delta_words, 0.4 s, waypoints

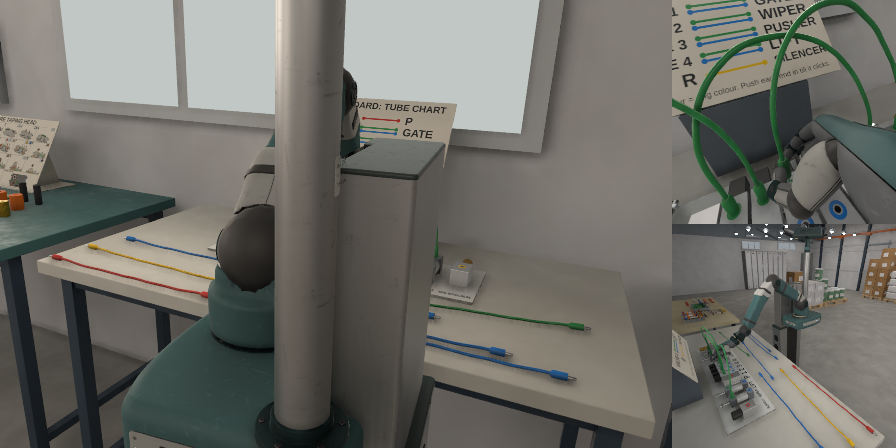R 57 417 1322, -39 60 69, 87 1 49, 2, tips 18 34 106, 19 57 108, 7 45 62. Base. Camera 502, 1 29 96, 100 -4 0

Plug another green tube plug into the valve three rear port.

R right 3 down 7 away 3 tipaway 0 close 2t500507497i501492495m500500500 B500500500
